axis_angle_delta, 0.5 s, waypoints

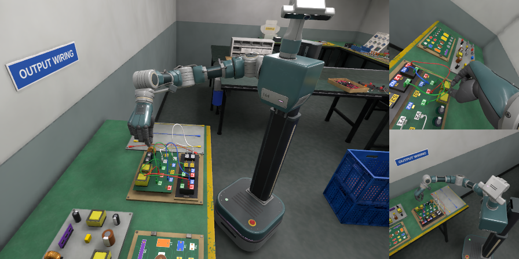R 676 -99 978, -4 13 -99, 74 67 5, 0, tips 15 37 124, 16 57 125, 6 44 73, -10 39 64, -21 40 58. Base. Camera 942 457 1425, -55 -64 -54, -78 63 5

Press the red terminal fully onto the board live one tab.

position: -2.0 3.2 -9.0; rotation: 0.23 -0.91 -0.36 0.4; gripper: 0.0; thumb: 0.0 -0.2 0.1; index: 0.0 0.2 0.0; middle: 0.0 -0.1 0.1; ring: 0.0 0.1 0.1; little: 0.0 -0.1 0.2
base: 0.0 0.0 0.0
